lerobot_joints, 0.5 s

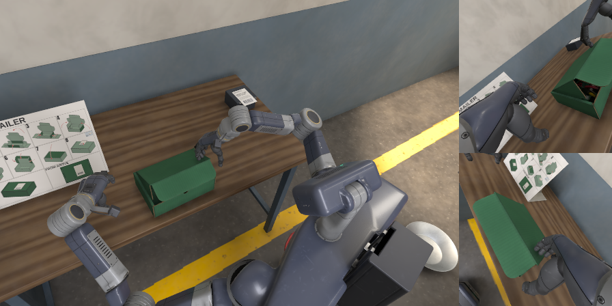R joints 30 100 -68 89 84 -89 46, 506 -60 176, -18 3 -98, 95 28 -17, 71, tips 15 4 125, 21 91 126, 4 89 125, -12 90 122, -27 88 109. L joints 49 79 -43 62 95 -82 -37, 615 287 189, 18 -31 -93, -67 66 -35, 70, tips 15 -4 124, 21 -89 125, 4 -89 125, -13 -90 122, -28 -92 108. Torso joints 426. Base. Camera -4 489 1085, 40 -52 -75, -72 -69 9
{"right_j1.pos": 29.7, "right_j2.pos": 100.1, "right_j3.pos": -68.3, "right_j4.pos": 89.1, "right_j5.pos": 83.5, "right_j6.pos": -88.9, "right_j7.pos": 45.5, "right_grip.pos": 74, "right_thumb_x.pos": 14.6, "right_thumb_y.pos": 4.2, "right_thumb_z.pos": 124.6, "right_index_x.pos": 20.5, "right_index_y.pos": 91.5, "right_index_z.pos": 125.5, "right_middle_x.pos": 3.7, "right_middle_y.pos": 88.6, "right_middle_z.pos": 125.0, "right_ring_x.pos": -12.5, "right_ring_y.pos": 90.0, "right_ring_z.pos": 121.8, "right_little_x.pos": -27.2, "right_little_y.pos": 88.4, "right_little_z.pos": 108.9, "left_j1.pos": 48.8, "left_j2.pos": 78.5, "left_j3.pos": -43.3, "left_j4.pos": 61.9, "left_j5.pos": 95.4, "left_j6.pos": -81.6, "left_j7.pos": -36.9, "left_grip.pos": 73, "left_thumb_x.pos": 14.7, "left_thumb_y.pos": -3.9, "left_thumb_z.pos": 124.3, "left_index_x.pos": 20.9, "left_index_y.pos": -89.1, "left_index_z.pos": 125.5, "left_middle_x.pos": 4.0, "left_middle_y.pos": -89.0, "left_middle_z.pos": 125.4, "left_ring_x.pos": -12.6, "left_ring_y.pos": -89.7, "left_ring_z.pos": 122.0, "left_little_x.pos": -27.6, "left_little_y.pos": -91.7, "left_little_z.pos": 108.4, "t1.pos": 426.0, "forward.pos": 0.0, "left.pos": 0.0, "turn_left.pos": 0.0}

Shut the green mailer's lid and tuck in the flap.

{"right_j1.pos": 14.6, "right_j2.pos": 106.9, "right_j3.pos": -77.7, "right_j4.pos": 85.0, "right_j5.pos": 75.8, "right_j6.pos": -94.3, "right_j7.pos": 72.2, "right_grip.pos": 72, "right_thumb_x.pos": 14.8, "right_thumb_y.pos": 3.8, "right_thumb_z.pos": 124.3, "right_index_x.pos": 21.6, "right_index_y.pos": 87.8, "right_index_z.pos": 125.4, "right_middle_x.pos": 3.9, "right_middle_y.pos": 89.4, "right_middle_z.pos": 125.1, "right_ring_x.pos": -12.4, "right_ring_y.pos": 90.2, "right_ring_z.pos": 121.8, "right_little_x.pos": -27.2, "right_little_y.pos": 88.4, "right_little_z.pos": 108.9, "left_j1.pos": 48.8, "left_j2.pos": 78.6, "left_j3.pos": -43.3, "left_j4.pos": 62.0, "left_j5.pos": 95.4, "left_j6.pos": -81.7, "left_j7.pos": -36.8, "left_grip.pos": 74, "left_thumb_x.pos": 14.8, "left_thumb_y.pos": -3.6, "left_thumb_z.pos": 124.4, "left_index_x.pos": 20.8, "left_index_y.pos": -89.5, "left_index_z.pos": 125.3, "left_middle_x.pos": 4.1, "left_middle_y.pos": -89.2, "left_middle_z.pos": 125.5, "left_ring_x.pos": -12.6, "left_ring_y.pos": -89.9, "left_ring_z.pos": 122.0, "left_little_x.pos": -27.8, "left_little_y.pos": -91.7, "left_little_z.pos": 108.3, "t1.pos": 425.5, "forward.pos": 0.0, "left.pos": 0.0, "turn_left.pos": 0.0}
